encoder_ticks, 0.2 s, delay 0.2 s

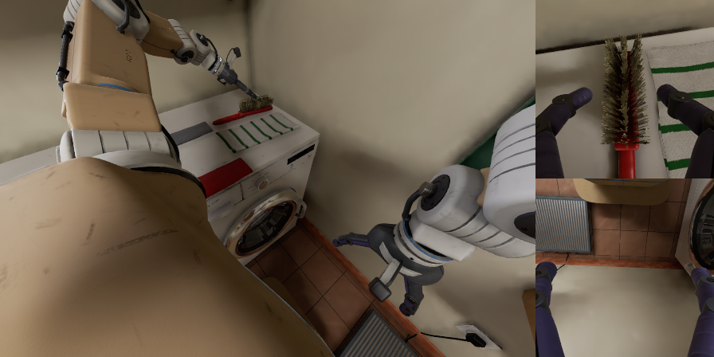R joints 111 -12 -90 97 -84 17 110, 284 14 46, 0 0 -100, 0 100 0, 126, tips 0 -74 146, 0 74 147. L joints -23 116 -21 64 7 38 -157, 467 692 103, 70 -8 -71, -13 -99 -1, 62, tips 0 39 146, 0 -39 147. Torso joints 412. Camera 77 65 427, 40 51 -76, 79 -61 0
3313,1912,1022,3149,1094,2244,3295,126,0,-74,146,0,74,147,1789,3367,1807,2775,2128,2486,257,62,0,39,146,0,-39,147,412

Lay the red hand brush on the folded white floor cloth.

3313,1912,1022,3149,1094,2244,3295,126,0,-74,146,0,74,147,1696,3336,1846,2758,2176,2458,257,62,0,40,146,0,-39,147,412
